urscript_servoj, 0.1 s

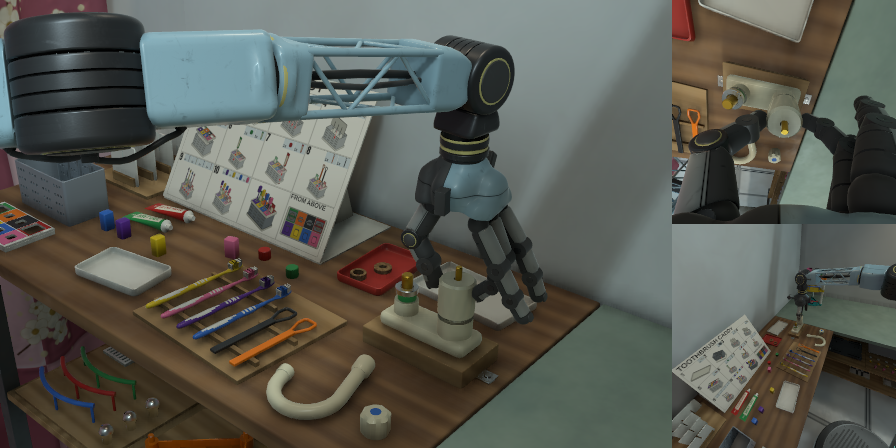R joints 46 77 73 67 108 -79 -107, 880 -228 130, 2 0 -100, 56 -83 1, 41, tips 0 -33 175, 30 99 175, 0 31 177, -30 102 174. Torso joints 550. Camera 347 -1058 683, 36 83 -44, 92 -40 0
servoj([0.8086, 1.3387, 1.2764, 1.1774, 1.8925, -1.3798, -1.8633])
rq_move(186)
set_thumb([0.000, -0.033, 0.175])
set_index([0.030, 0.099, 0.175])
set_middle([0.000, 0.031, 0.177])
set_ring([-0.030, 0.102, 0.174])
set_torso([0.550])

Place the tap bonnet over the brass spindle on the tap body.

servoj([0.8030, 1.3213, 1.2420, 1.1789, 1.9232, -1.3552, -1.4750])
rq_move(211)
set_thumb([0.000, -0.001, 0.163])
set_middle([0.000, -0.017, 0.154])
set_ring([-0.030, 0.108, 0.170])
